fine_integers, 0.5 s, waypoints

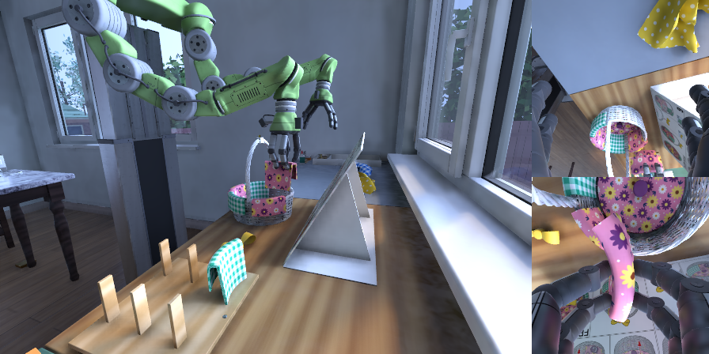R 545 22 187, -1 -7 -100, 5 100 -7, 15, tips 18 -13 145, 18 18 146, -18 16 146, -18 -16 145. L 504 418 281, -5 -26 -97, 98 -18 0, 126, tips 18 74 147, 18 -74 147, -18 -74 147, -18 74 147. Base. Camera 871 -619 328, -51 83 -24, 86 51 -4
54466,2199,18743,-795,-31339,1167,1474,1849,-1311,14548,1842,1763,14566,-1842,1566,14579,-1842,-1558,14516,50411,41751,28097,22703,18957,-3013,12610,1842,7401,14657,1842,-7408,14654,-1842,-7407,14654,-1842,7407,14654,0,0,0

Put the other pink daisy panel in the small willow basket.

49789,13969,16294,-8603,-29985,927,4,1858,1597,12845,1842,-2502,11741,-1842,-2728,11681,-1842,2505,11839,50419,41762,28087,22700,18954,-3011,12610,1842,7401,14657,1842,-7409,14653,-1842,-7409,14653,-1842,7409,14653,15,-20,-3
